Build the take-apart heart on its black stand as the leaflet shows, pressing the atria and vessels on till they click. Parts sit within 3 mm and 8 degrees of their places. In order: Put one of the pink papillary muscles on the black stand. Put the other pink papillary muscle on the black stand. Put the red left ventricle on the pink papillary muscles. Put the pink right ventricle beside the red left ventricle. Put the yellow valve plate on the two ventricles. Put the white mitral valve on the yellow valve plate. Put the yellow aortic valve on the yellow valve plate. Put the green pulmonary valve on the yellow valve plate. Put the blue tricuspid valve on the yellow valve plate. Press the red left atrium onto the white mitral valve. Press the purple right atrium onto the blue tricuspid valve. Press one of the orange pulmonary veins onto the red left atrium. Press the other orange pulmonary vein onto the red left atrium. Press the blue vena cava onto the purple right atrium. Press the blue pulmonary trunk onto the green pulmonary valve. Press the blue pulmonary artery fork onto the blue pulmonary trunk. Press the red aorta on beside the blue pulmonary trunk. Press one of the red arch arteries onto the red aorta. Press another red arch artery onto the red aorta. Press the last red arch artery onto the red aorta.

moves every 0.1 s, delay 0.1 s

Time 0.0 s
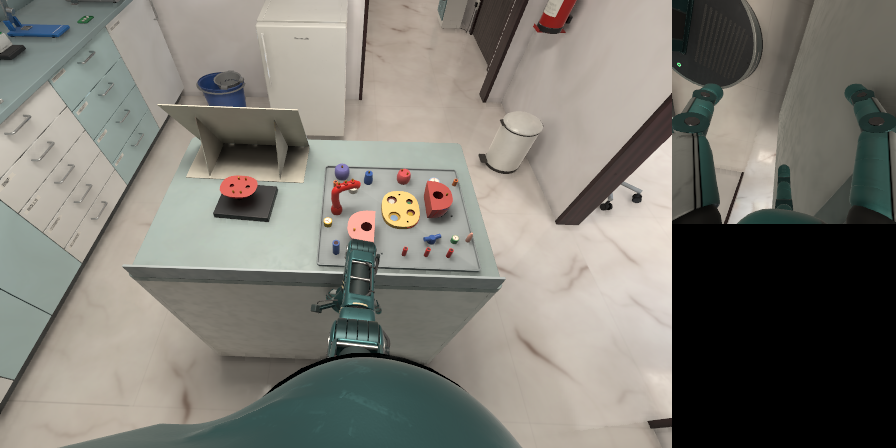C553 R511720332500600500527500596148t500416653i573542653m427542653e510637289 E516554

hold
R500499499504500500500t500506500i495497500m505497500
R501497496510501499500t500512500i490494500m510494500
R503494490515503499500t500511500i490494500m510494500
R505489484518507500500t500509500i491495500m509495500
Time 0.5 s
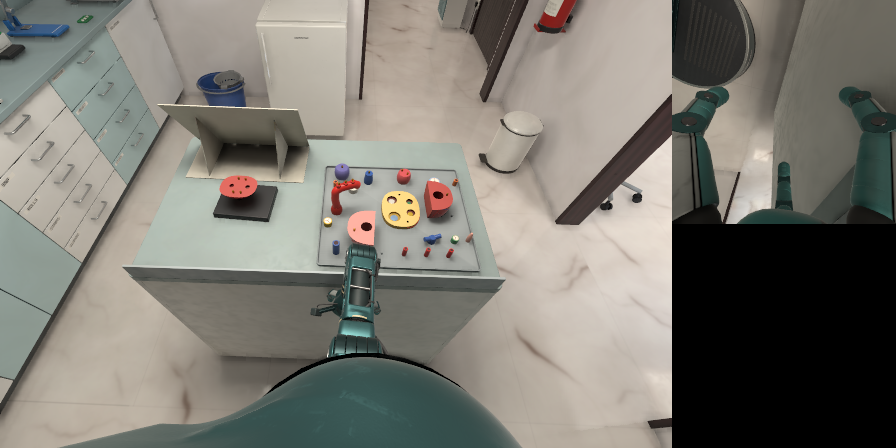C553 R511720332501600506527494596139t500422653i567539653m433539653e509640282 E516554

R508485480516512501500t500506500i491495500m509495500
R513483479513518502500t500505500i491495500m509495500
R516484483509523504500t500505500i491495500m509495500
R517485488507525506500t500507500i491495500m509495500
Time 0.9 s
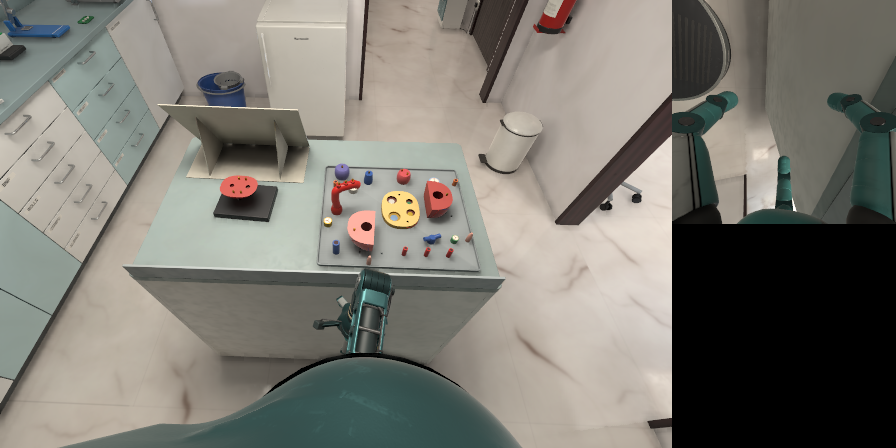C553 R516713324503595530547472584112t500433653i554531653m446531653e508648260 E516554

R518486492505525506500t500508500i491495500m509495500
R518486494503525507500t500508500i490494500m510494500
R518487496501525507500t500508500i490494500m510494500
R518487498501525507500t500508500i490494500m510494500
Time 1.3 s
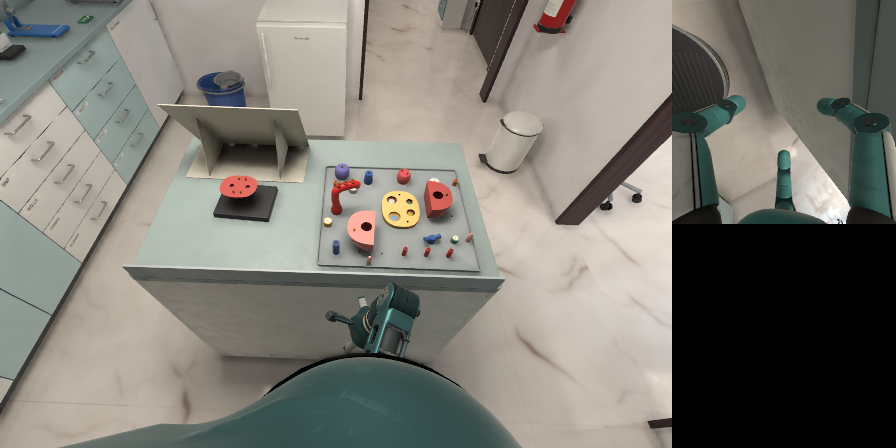C553 R523707321506594534576474560089t500443653i543525653m457525653e508649251 E516554

R519488500500525507500t500508500i489494500m511494500
R520487501500525507500t500509500i489494500m511494500
R521487503499525507500t500512500i489494500m511494500
R522487503499525506500t500512500i489493500m511493500
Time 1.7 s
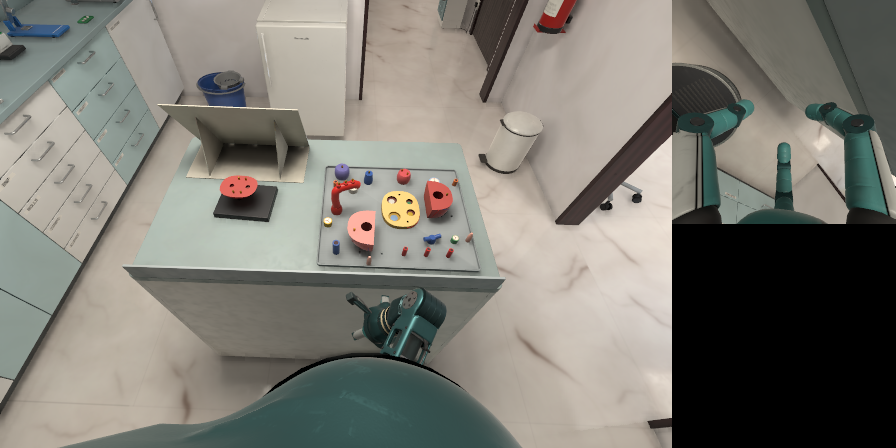C553 R531701321508595531594483528062t500453653i531518653m469518653e509649251 E516554

R523488504498525506500t500513500i495497500m505497500
R524488504498524506500t500513499i494497499m506497499
R526487505498525506500t500513499
R527487505497525506500t500504498i492495497m508495497
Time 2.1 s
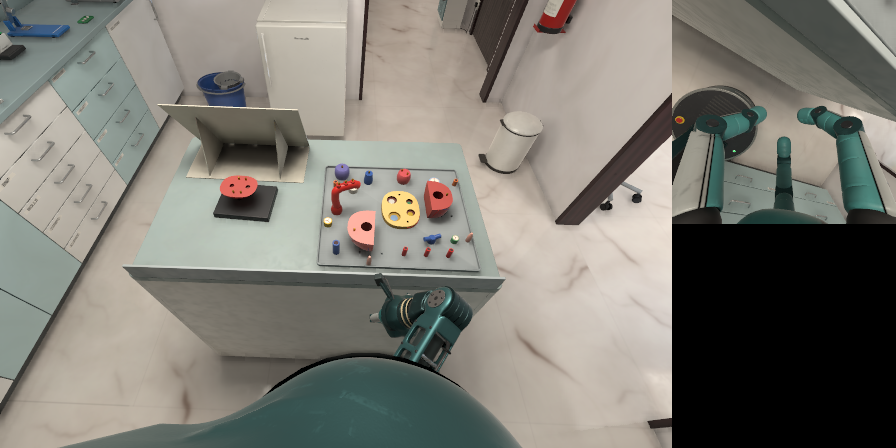C553 R541696322509596525599492493038t500470653i523513653m477513653e513648255 E516554

R528487505496525506500t500510496i482489492m518489492
R530487504496525506500t500503501i500500501m500500501
R532486503496525506500t500507499i495497498m505497498
R534485503496525505500t500496502i509505504m491505504
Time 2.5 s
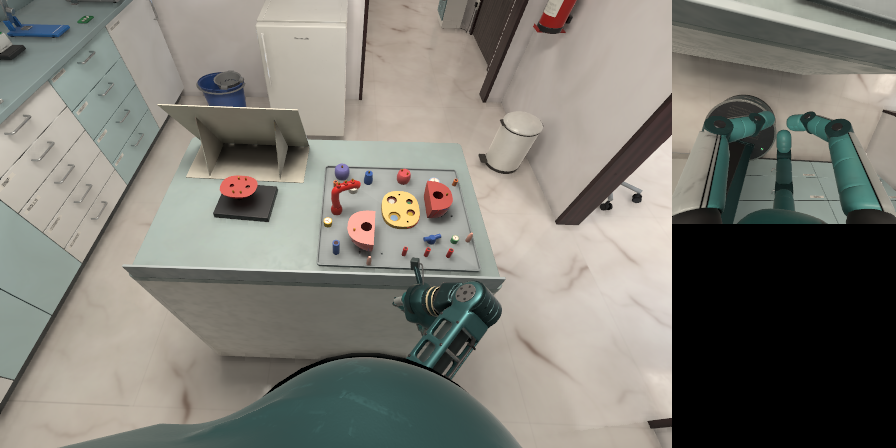C553 R553691324508598517591500458018t500478651i513508650m487508650e519647259 E516554

R537485502496524505500t500498501
R541484501495525504500
R543484499495524504500
R543484497496521503500
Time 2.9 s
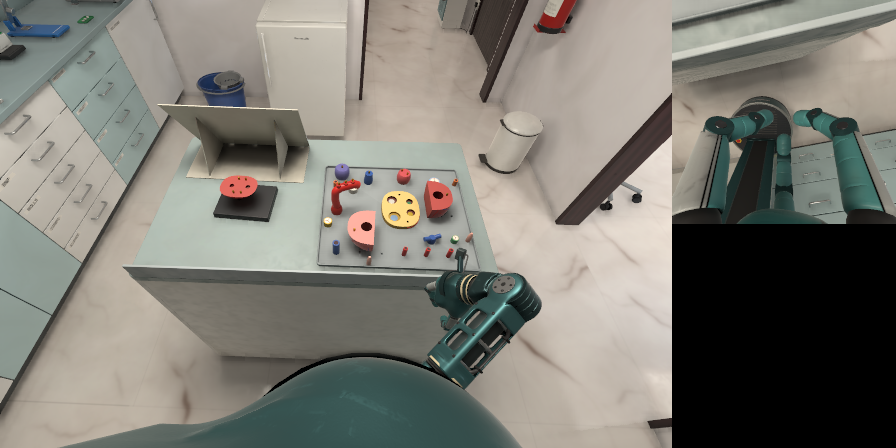C553 R569684324505600507570502428029t500476652i519511652m481511652e529643265 E516554

R544484495497519503500
R544484493497517502500
R544485490498515501500
R543486488499513501500
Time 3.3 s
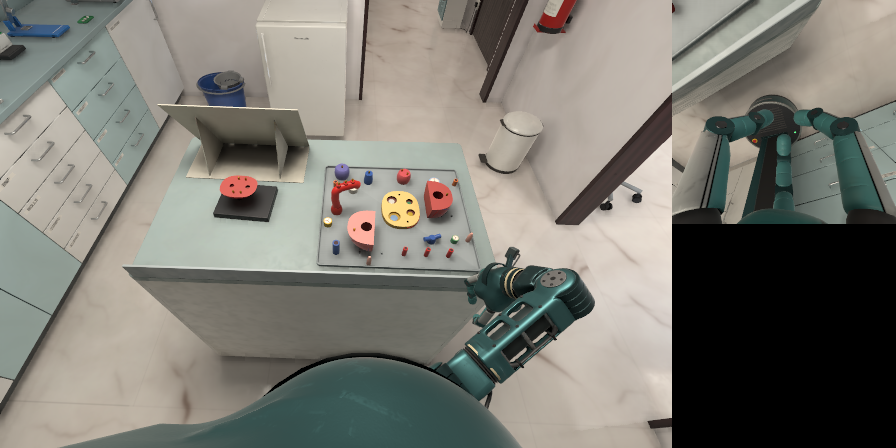C553 R588678322502600502548501412029t500476652i520511652m480511652e541638269 E516554

R542486486499511501500
R541486484499509500500
R541486482499508500500
R540486480500506500500
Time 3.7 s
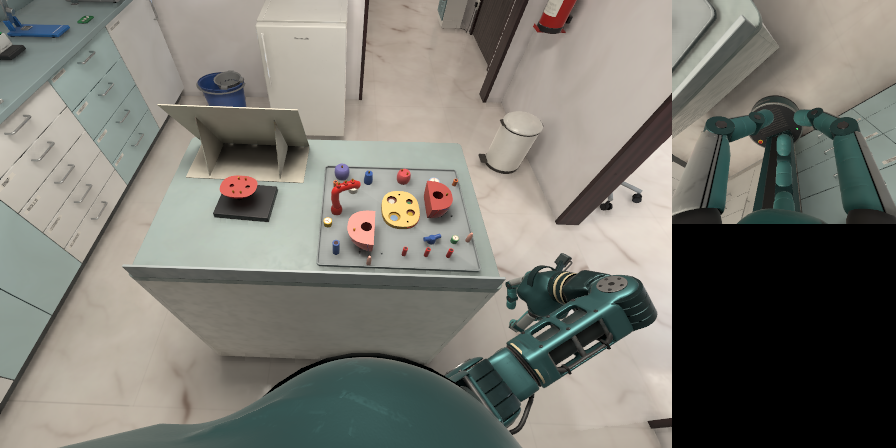C553 R605672316500600500534500406029t500477652i520511652m480511652e552630270 E516554

R539487479500505500500
R537488479
R530489483500502499500
R520492490
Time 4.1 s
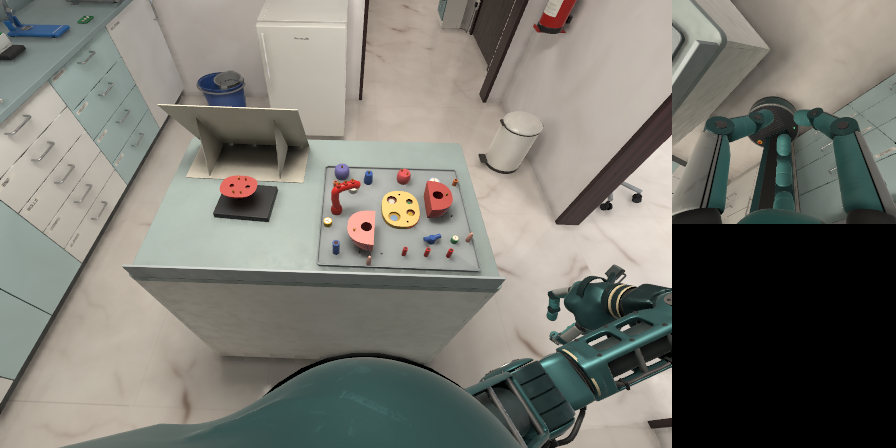C553 R621667307500600500528500404029t500477652i520511652m480511652e564621268 E516554

R510496496
R504498499
hold
hold
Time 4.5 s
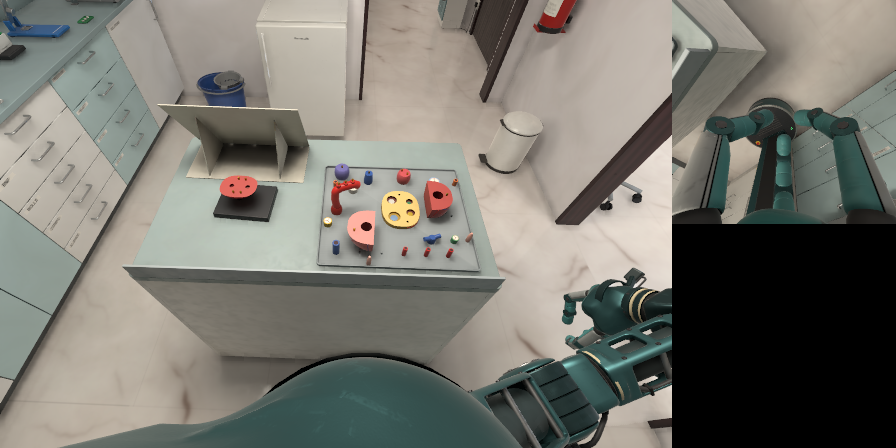C553 R625665305500600500527500404029t500477652i520511652m480511652e568617267 E516554

B500500501
B502500509
B506500524
R499501502 B510500541
B513501555
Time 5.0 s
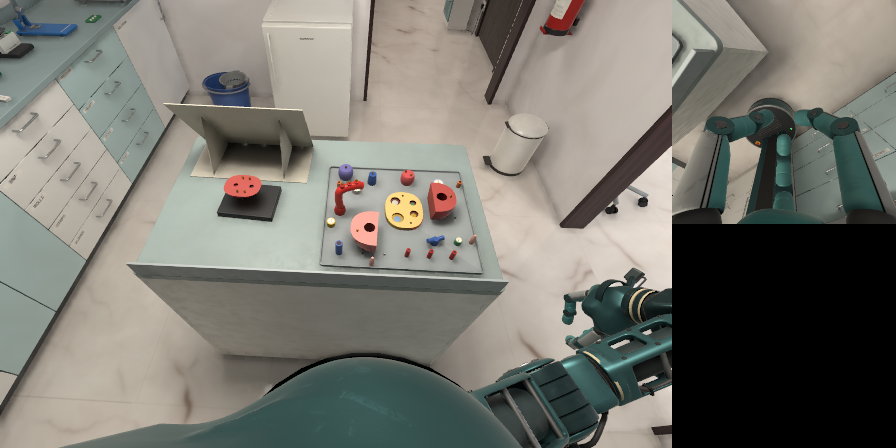C553 R625665306500600501527501404029t500477652i520511652m480511652e568617268 E516554

R499501504 B515501565
B516501571
B517501573
R499499499 B517501572
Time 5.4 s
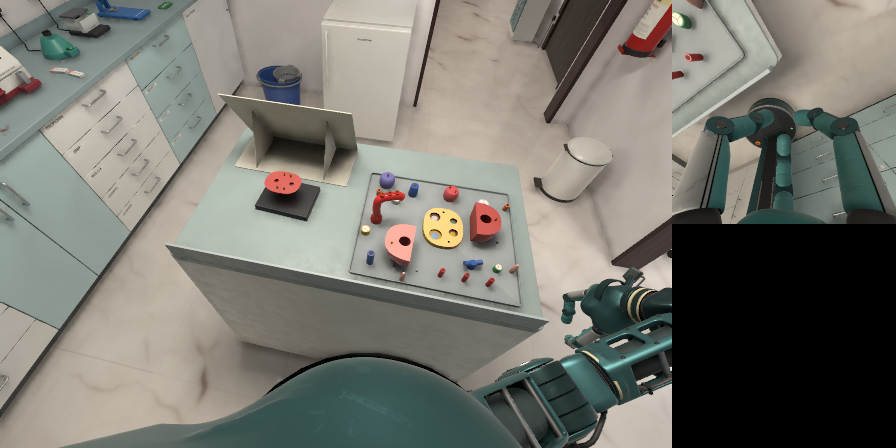C553 R625665306500600500527500404029t500477652i520511652m480511652e568617267 E516554

B516501566
B513501557
B510501544
B507500529
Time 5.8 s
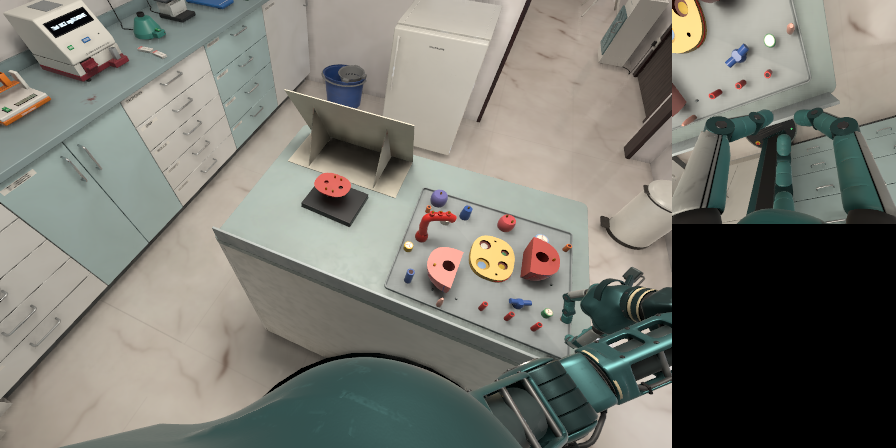C553 R625665305500600500527500404029t500477652i520511652m480511652e568617267 E516554

R500499497 B504500513
R501499496 B508500497
B521500482
B537499470
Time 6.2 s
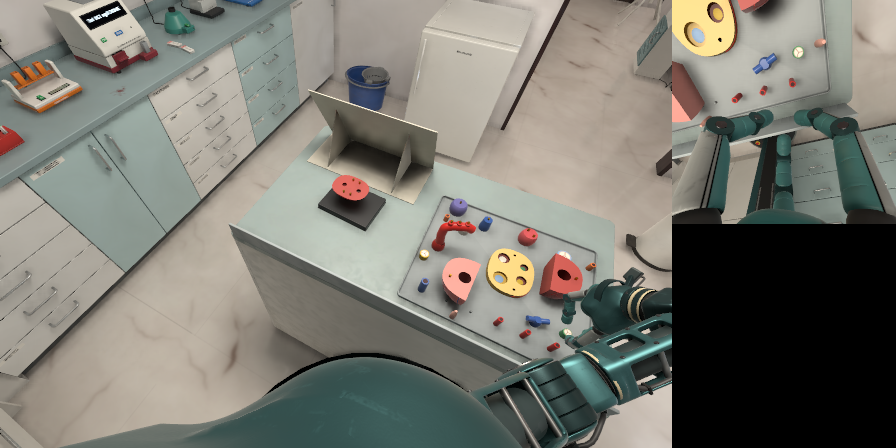C553 R625665306501600500527500404029t500477652i520511652m480511652e568617267 E516554

B549498461
R502504507499501501500 B556498456
R502502504 B558498456
B553498459
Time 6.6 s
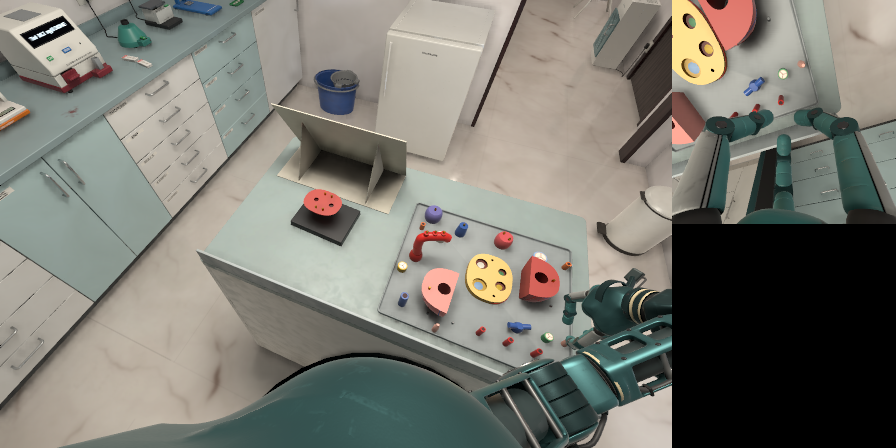C553 R626665305501600501527500404029t500477652i520511652m480511652e570617269 E516554

B543499465
B528499478
B513500490
R497498498
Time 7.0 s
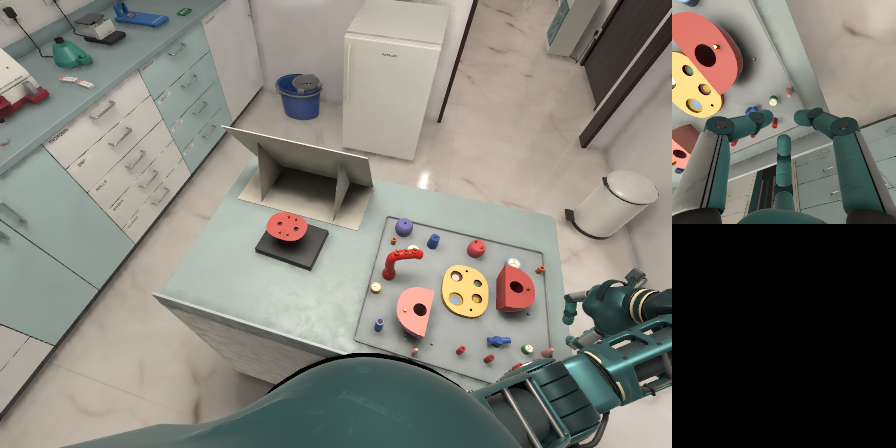C553 R625665305500600500526500404029t500477652i520511652m480511652e568617265 E516553

hold
hold
hold
hold
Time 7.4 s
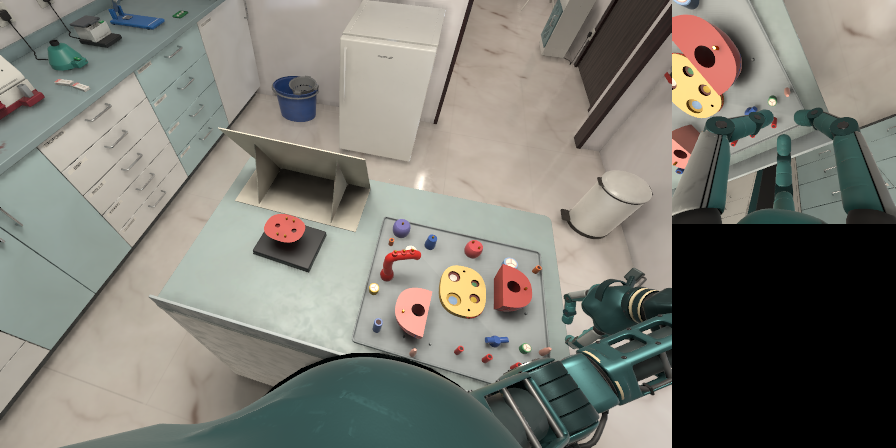C553 R626665306500600500526500404029t500477652i520511652m480511652e569617268 E516554

R501501501
hold
hold
E498500
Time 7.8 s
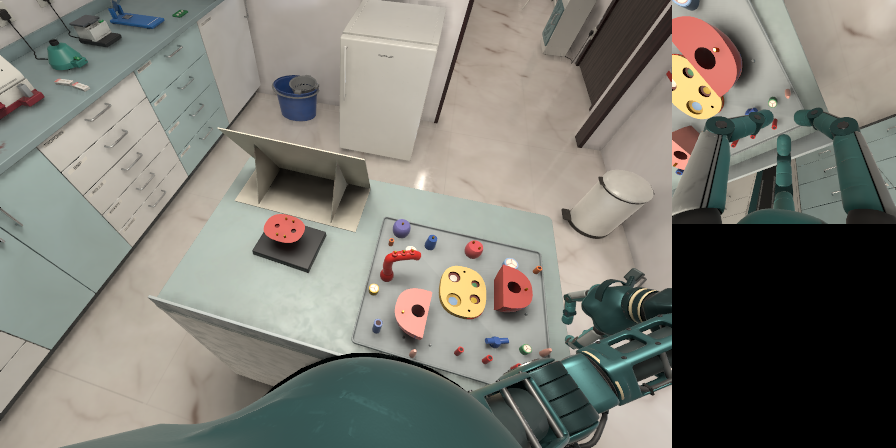C553 R625665305500600500526500404029t500477652i520511652m480511652e568617266 E516554

E481501
E455502
E429503
E421504
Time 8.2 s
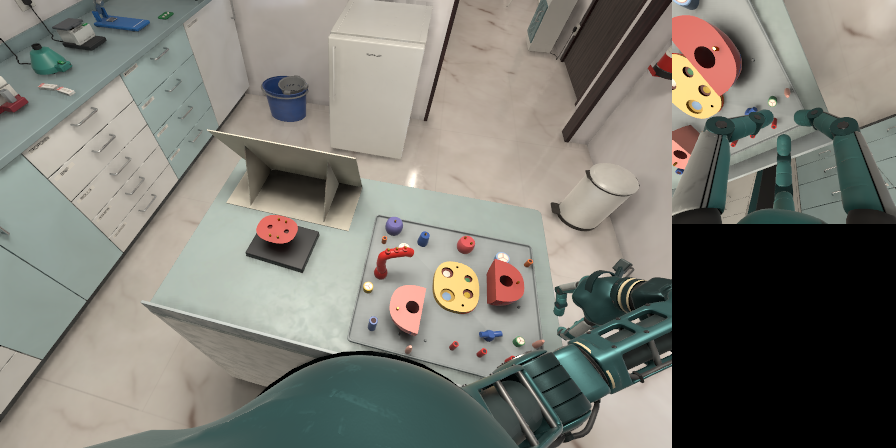C553 R621665313500600500532500405029t500477652i520511652m480511652e566617271 E512554

E437503
hold
hold
hold
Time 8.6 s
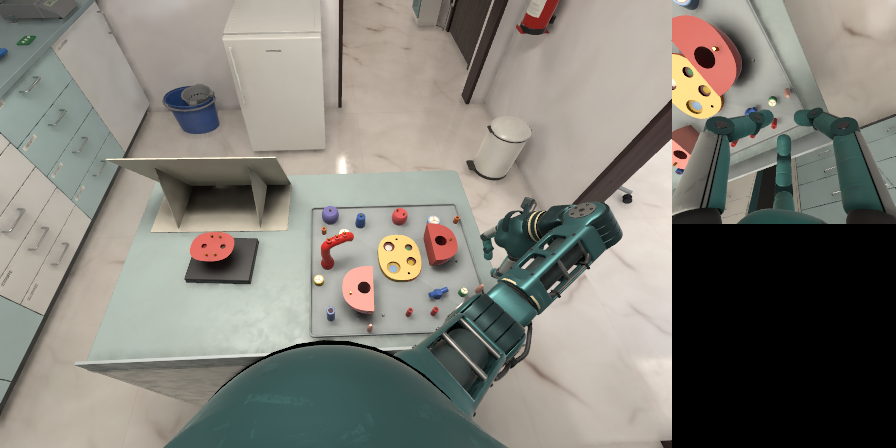C554 R596665341500600500556500417029t500477652i520511652m480511652e554617287 E497554

hold
hold
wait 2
R500503500500503500500t500502499i498499499m502499499
R501506499500507500500t500508497i490494496m510494496
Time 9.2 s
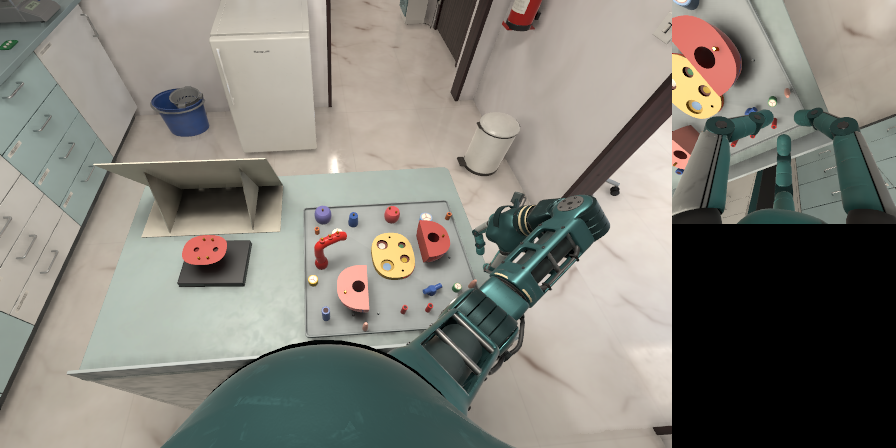C554 R592665345500600500559500419029t500477652i520511652m480511652e552617288 E495554

R501512498500512500500t500501500i499499500m501499500
R502519498500515500500t500506498i492495496m508495496
R502528498500518500500t500498502i503502502m497502502
R502534498500519500500t500502499i497498499m503498499
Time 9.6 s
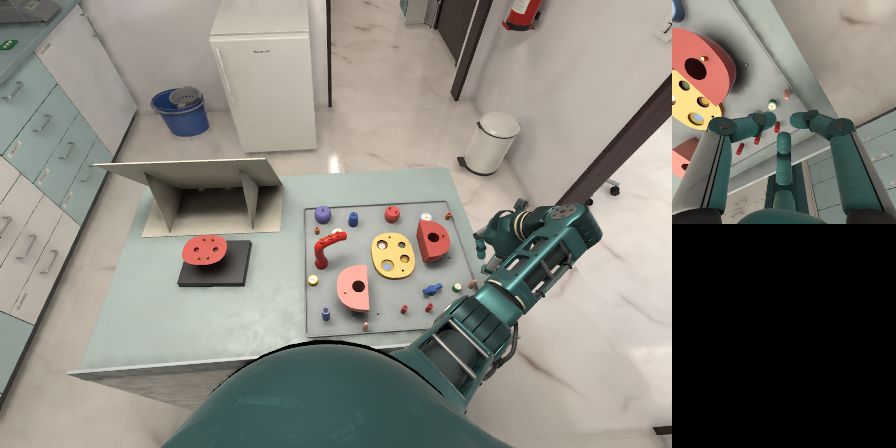C554 R592669344500600500548500412019t500481651i515509651m485509651e550620287 E495554

R502534498500515499500t500506497i492495496m508495496
R501530499500510499500t500498501i503502502m497502502
R501524499500505499500
R500517500t500495503
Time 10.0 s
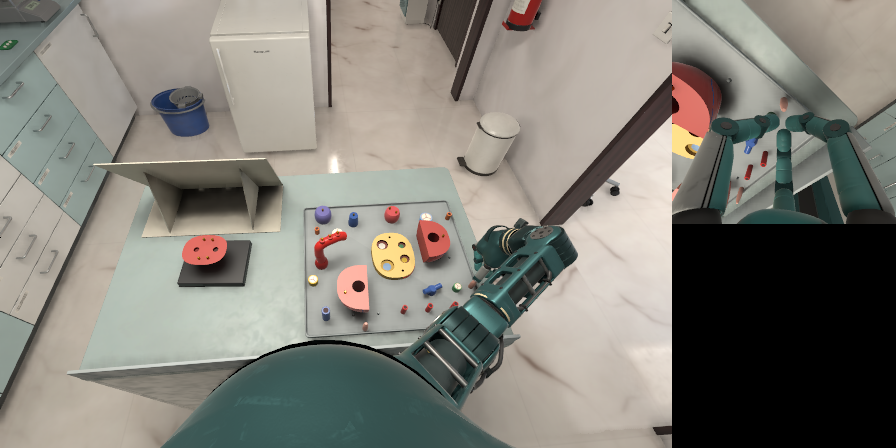C554 R593683343500600500525500403008t500485650i510506649m490506649e547624284 E495554

R500509500501501499500
R500503500
hold
hold
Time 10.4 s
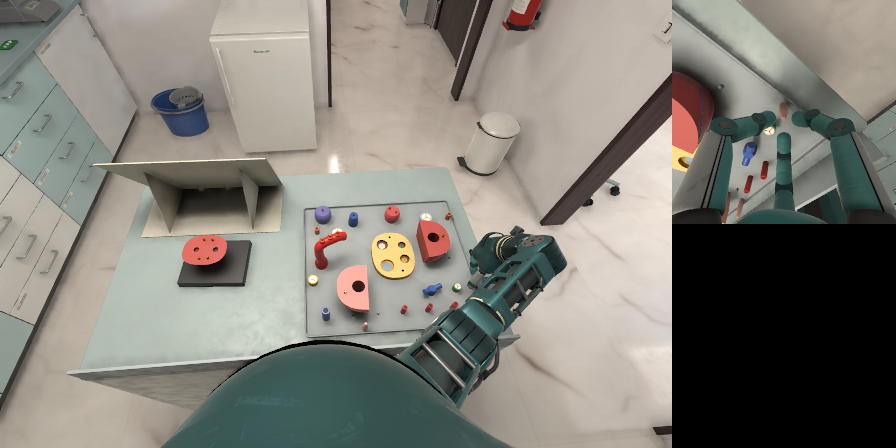C554 R593688343500600500523500403023t500480652i517510653m483510653e546625284 E495554

R500505500
R500510501
R500514501
R500516501
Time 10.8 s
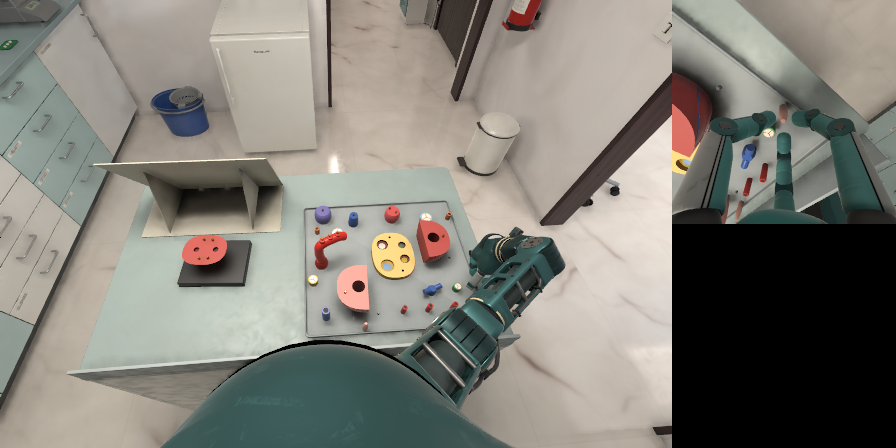C554 R593690343500600500523500403023t500480652i517510653m483510653e547624284 E495554

R499515500
R499511500
R500506500
R500502500500500500500
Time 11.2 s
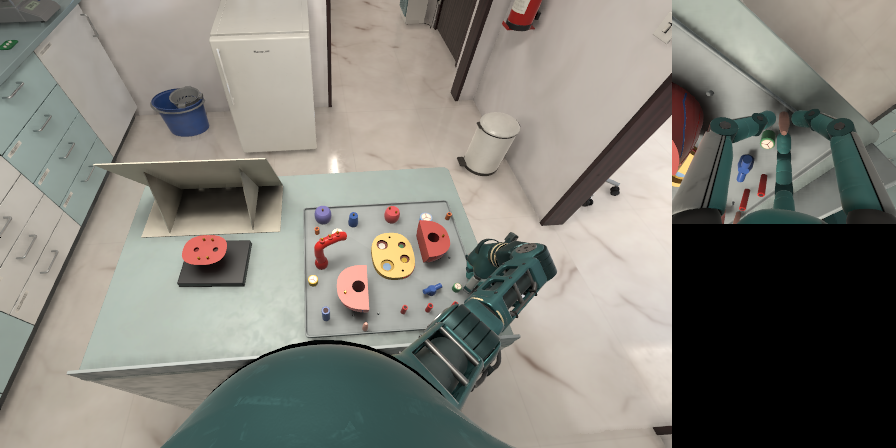C554 R593696343500600500523500403023t500480652i517510653m483510653e548623285 E495554

hold
Rt500503500i497498500m503498500
Rt500505500i495497500m505497500
Rt500505500
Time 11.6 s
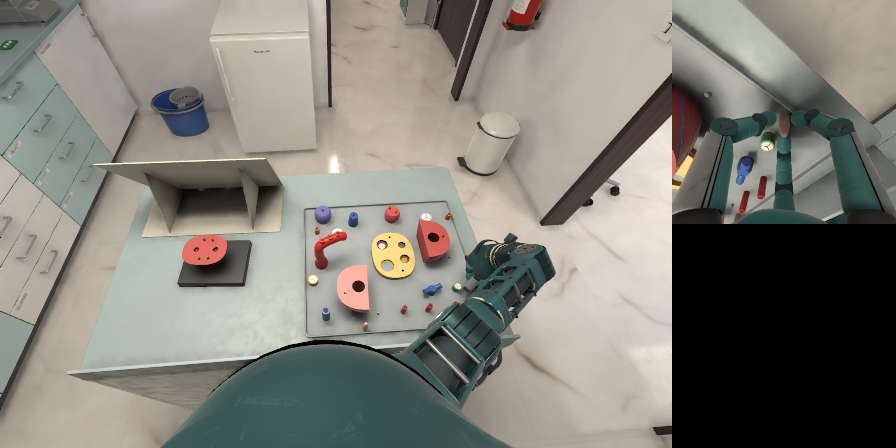C554 R593697343500600500523500403020t500481653i516509653m484509653e548623285 E495554

Rt500505500i495497500m505497500
Rt500505500i495497500m505497500
Rt500503500i497498500m505497500
R500500500t500509495i488493492m512493492
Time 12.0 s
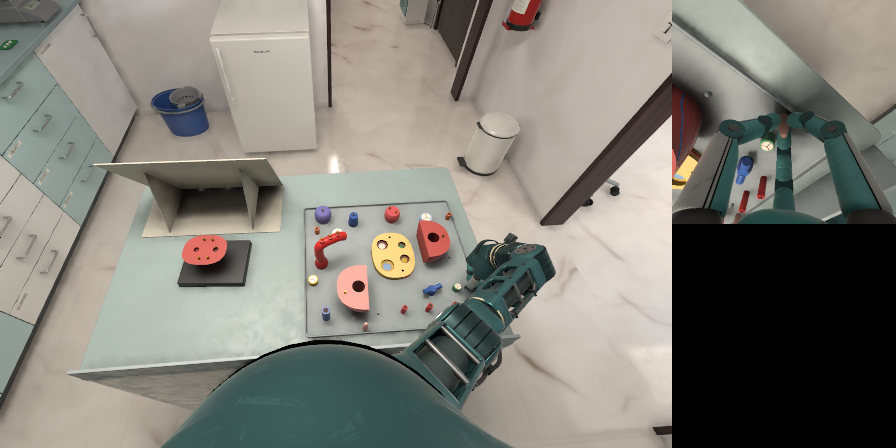C554 R593696344500600500523500403011t500486653i512507654m488507654e548623285 E495554

Rt500519489i476486482m524486482
Rt500526482i468482472m531482472
Rt500525484i469482474m530482474
hold
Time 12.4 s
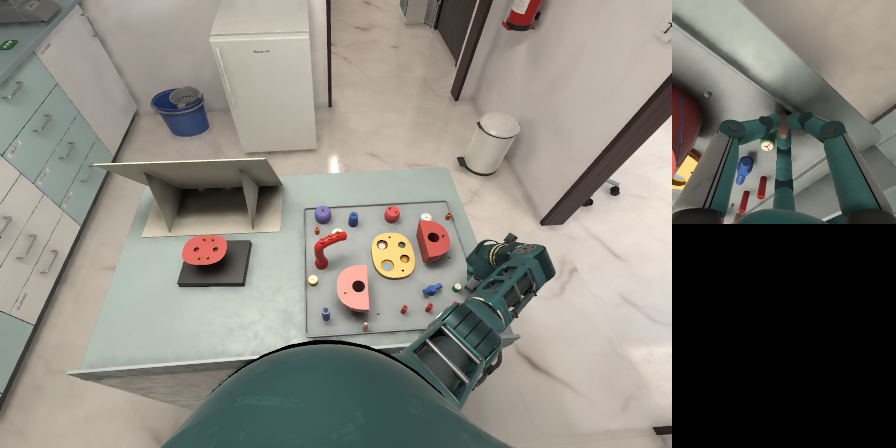C554 R593697343500600500523500403007t500488652i510506652m490506652e548623285 E495554

Rt500524485i470483475
hold
R500499500
R500495500
R500491500
R500488500
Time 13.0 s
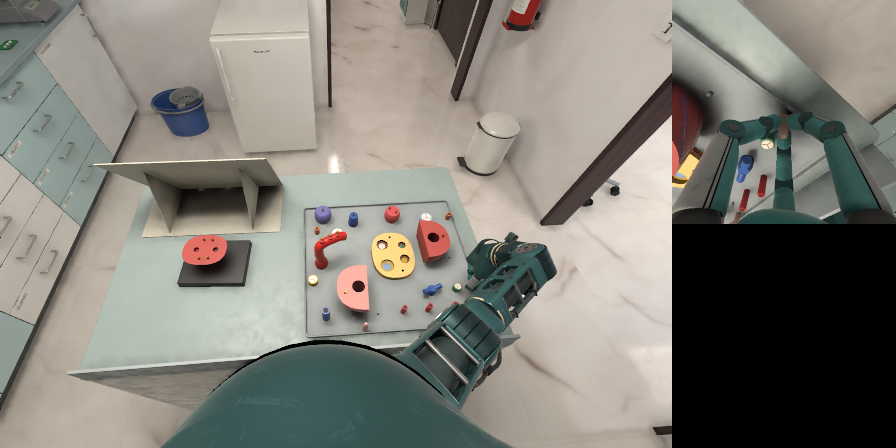C554 R593695344501600500523500403007t500488652i510506652m490506652e548623285 E495554

R499487500
R500491500
hold
hold
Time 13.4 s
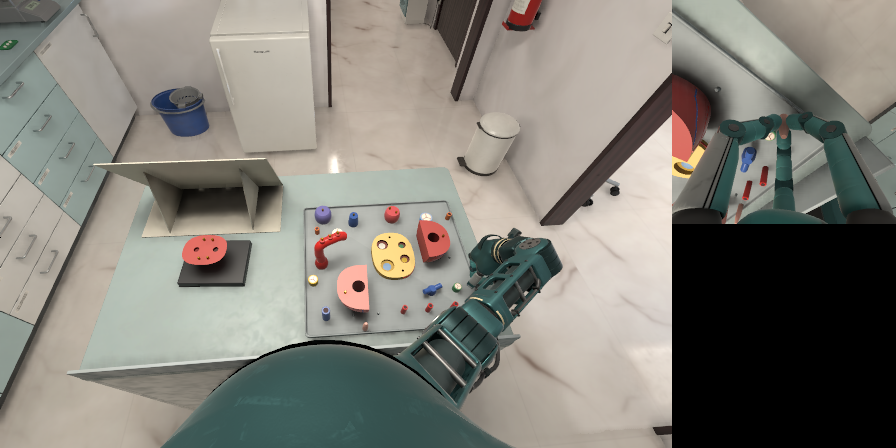C554 R593691344500600500523500403007t500488652i510506652m490506652e547624284 E495554

R500500500
R499499500
R497493502500499500500
R495486505500498500500
R488481511500496500500
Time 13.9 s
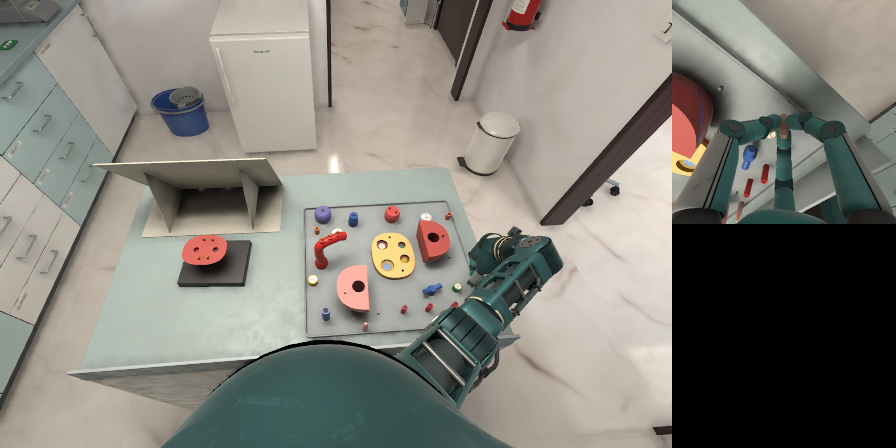C554 R593689344500600500524500403007t500488652i510506652m490506652e547624284 E495554

R481479518500494501500
R472479525500492501500
R465479530500490500500
R457480533499488500500
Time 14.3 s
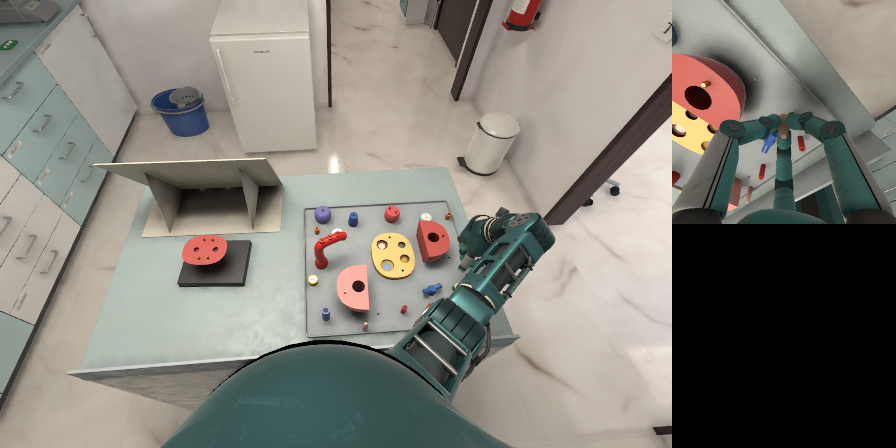C554 R584681352500600500533500406007t500488652i510506652m490506652e544624288 E495554

R452480534500486500500
R449482533500486500500
R447484530500486500500
R445485528500486501500
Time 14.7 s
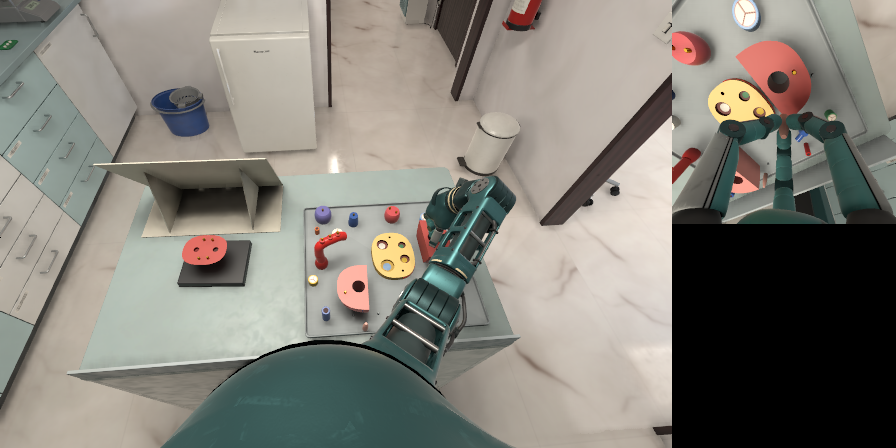C554 R563673366501600500551499414007t500488652i510506652m490506652e536623296 E495554

R444486526500486501500
R442486524500486500500
R441487520500486500500
R440489517500486501500
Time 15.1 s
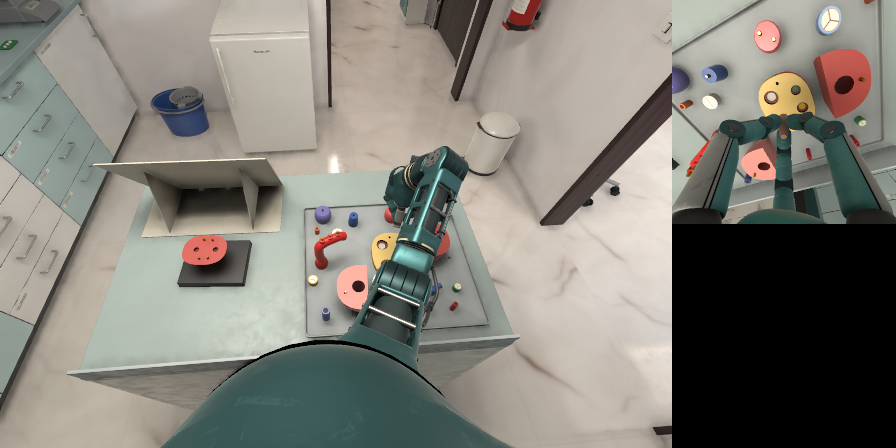C554 R539667377501600500567499426007t500488652i510506652m490506652e527621303 E495554

R439489515500485501500
R438489512500485500500
R438489509500486500500
R438490506500486501500
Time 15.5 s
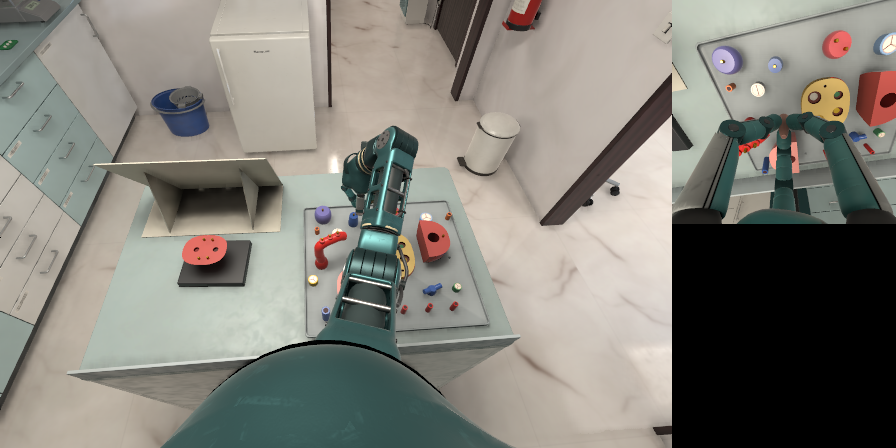C554 R514662382501600500582499442007t500488652i510506652m490506652e516619309 E495554

R437490503500486501500
R437491500500486501500
R437491497500486500500
R438492494500486500500
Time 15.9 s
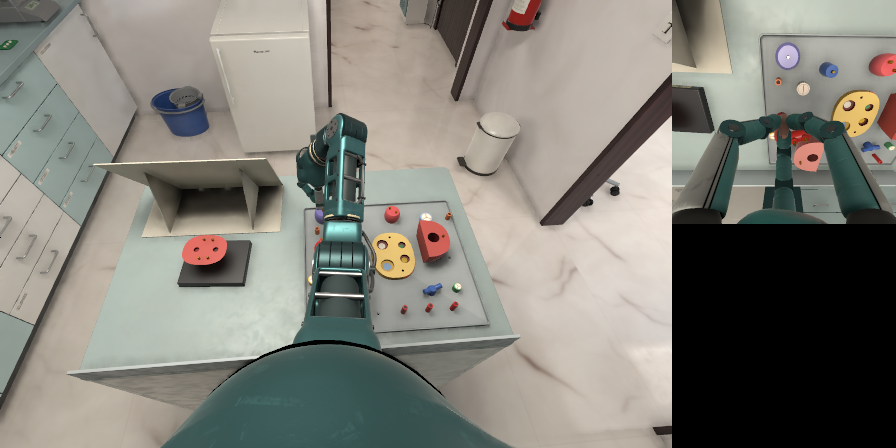C554 R487658383500600500592499460007t500488652i510506652m490506652e504617312 E495554

R438492491500486500500
R438492488500486501500
R438492485500486501500
R440493482500486501500
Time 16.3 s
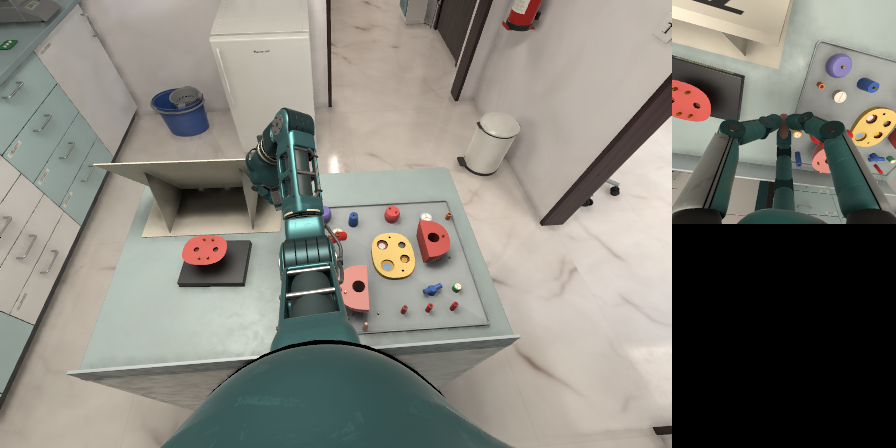C554 R465655380501600500597499477007t500488652i510506652m490506652e491615313 E495554

R441494479500486500500
R444495477500486500500i475486479m523487480
R448495477500487500500
R455496478500489501500t500499503i501501503m498501504
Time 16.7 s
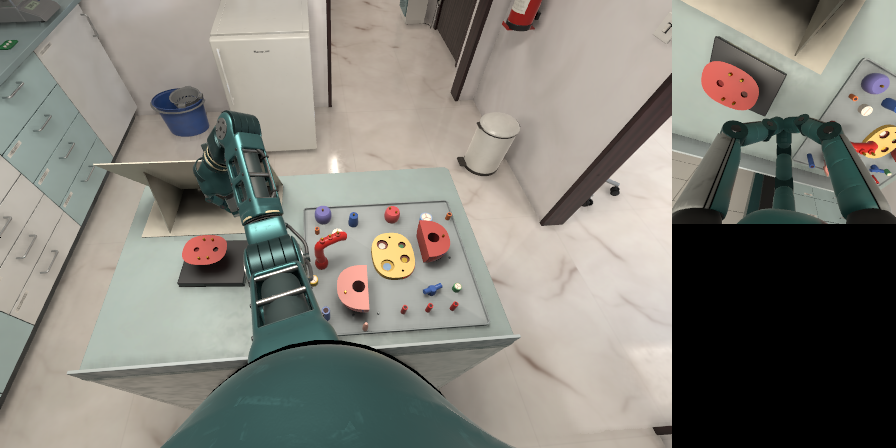C554 R437653370501600500600499500000t500493649i505503649m495503648e478614311 E495554

R463497480500491501500
R472499483500493500500t500500502i499500502m500500503
R479500487500494500500t500505500i496498500m503498501
R489501493t500509496i489494494m510494494
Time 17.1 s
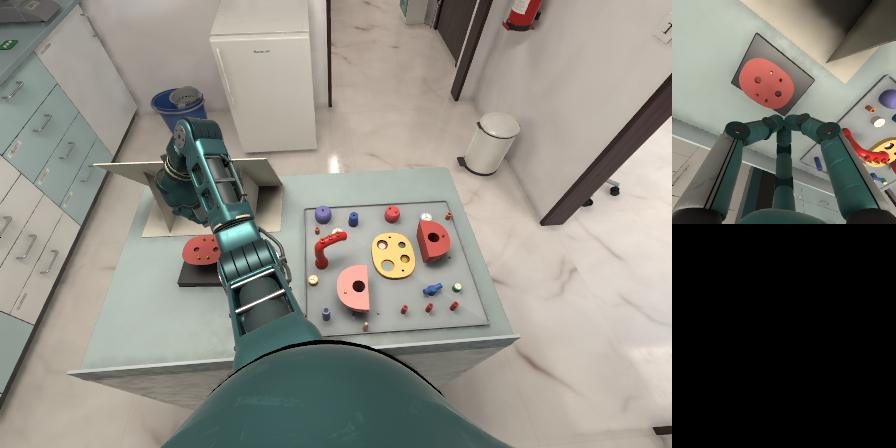C554 R423652362501600501599499512001t500491653i508504653m493504653e469613308 E495554

R496500498t500519489i477487483m523487483
Rt500528481i467481470m533481470
Ri468481471
Ri469482472m532482472
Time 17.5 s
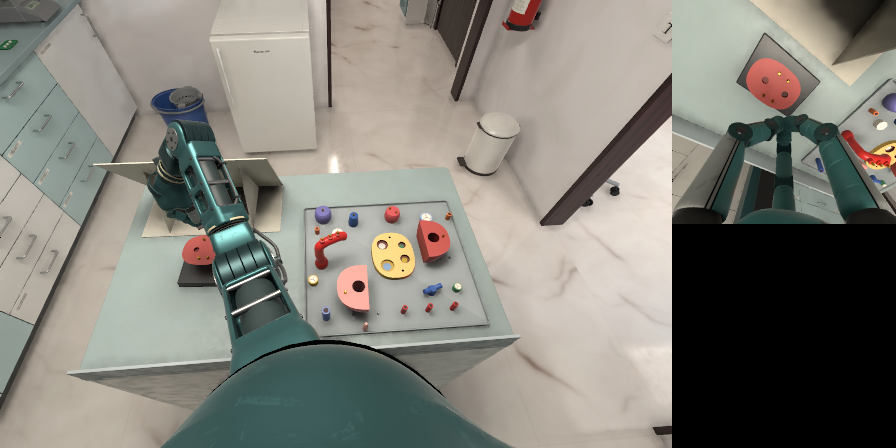C554 R421652361501600501599499514000t500494652i506503652m495503652e468612307 E495554

R500503500t500526482
R500509500e500508501
R501517500e500517501
R501524500e500523500
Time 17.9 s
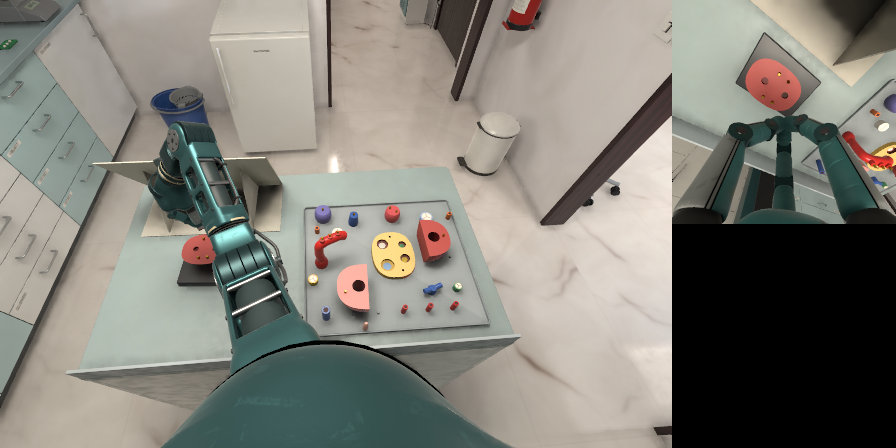C554 R421652361501600500599499514000t500494652i506503652m495503652e468611307 E495554

R500525500e500522500
R500523500e500520500
R500520500e500519500
R500519500e500519501
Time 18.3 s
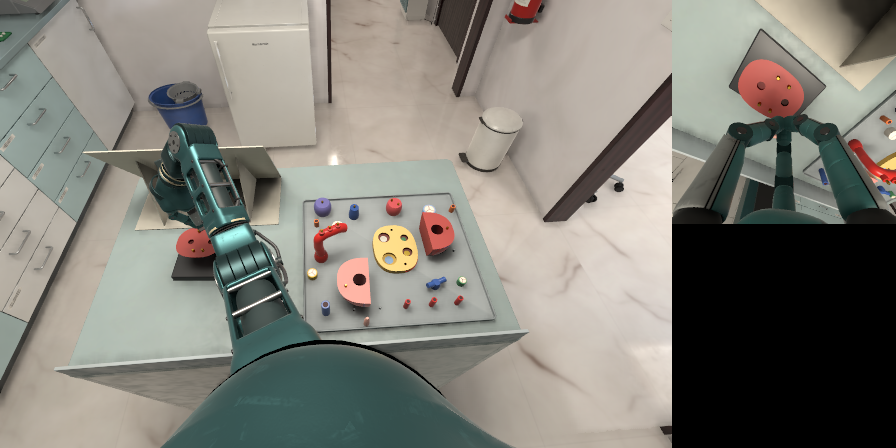C554 R421654361501600500599499514000t500494652i506503652m495503652e468612307 E495554

R500519500e500520501
R500520500e500520501
R500520500e500520500
R500516500e500519501
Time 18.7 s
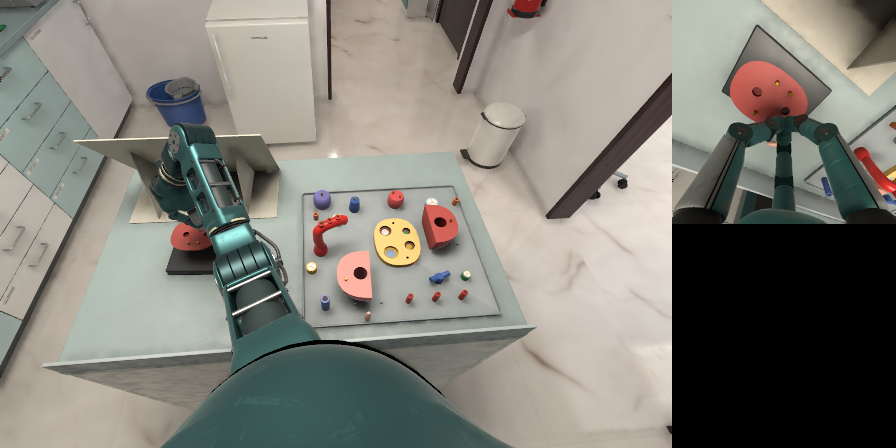C554 R421654361501600500599499514000t500494652i506503652m495503652e468612307 E495554

R500509499e499514502
hold
R500499500
hold
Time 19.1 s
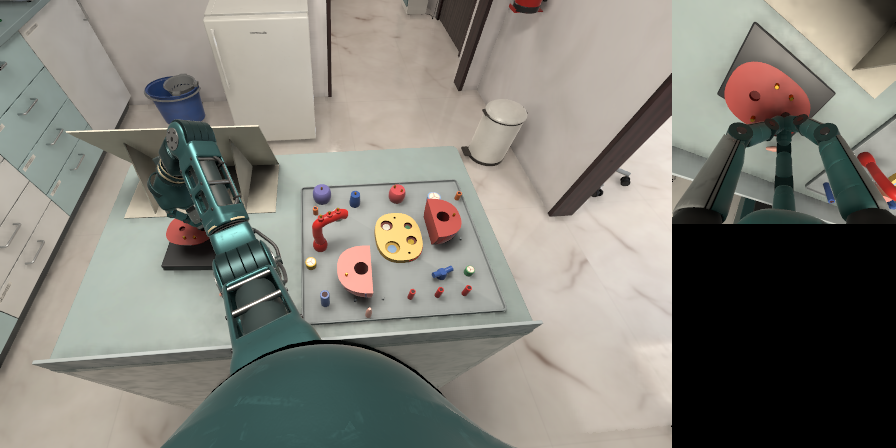C554 R421652361501600500599499514000t500494652i506503652m495503652e468613307 E495554

hold
R501496497501502498500
R503492492502504495500t500521486i474485478m526485478
R505493485505507492500t500505494i491495491m509495491
